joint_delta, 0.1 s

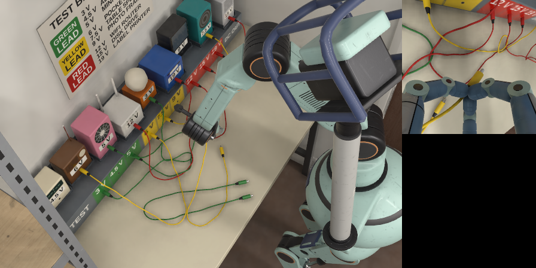R joints -28 30 121 113 -46 27, 427 60 113, 30 -54 -79, -57 -76 30, 2, tips 0 -9 132, 6 4 130, -8 6 132. Torso joints 287. Base. Camera -164 806 1541, 34 -41 -84, -83 -55 -7

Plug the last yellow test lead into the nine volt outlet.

R530482526393539490498t500504498i498499499m504496497 B500500500
